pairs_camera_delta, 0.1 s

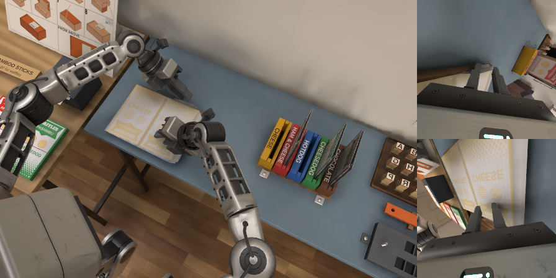R -125 -3 947, -61 3 79, 67 56 49, 23. L -70 -127 994, 61 56 56, 67 2 -74, 26. Base. Camera 906, 0 -41 -91

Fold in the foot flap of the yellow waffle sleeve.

R: position x=+0 y=+9 z=+15 rotation rx=-1.3 ry=+0.4 rz=-0.4 grip=+2 | L: position x=-2 y=+13 z=-1 rotation rx=-0.4 ry=+0.0 rz=+0.1 grip=-1 | base forward=+0 left=+0 turn_left=+0.0
